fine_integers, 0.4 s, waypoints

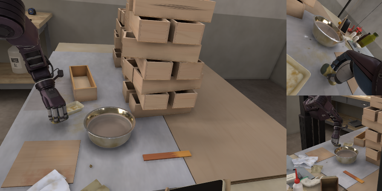R 427 -134 42, 2 -1 -100, 57 -82 2, 16, tips 13 22 105, 18 51 106, 3 52 105, -11 46 103, -23 46 92. Camera 563 -776 512, 23 84 -50, 97 -21 10
42685,-13399,4182,29814,9398,247,1628,1346,2245,10491,1783,5098,10563,316,5167,10508,-1116,4615,10294,-2333,4640,9189

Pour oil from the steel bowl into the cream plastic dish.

40295,-12054,2440,29698,9583,137,174,1245,2553,10390,1773,4866,10503,320,5077,10480,-1097,4501,10257,-2320,4676,9190
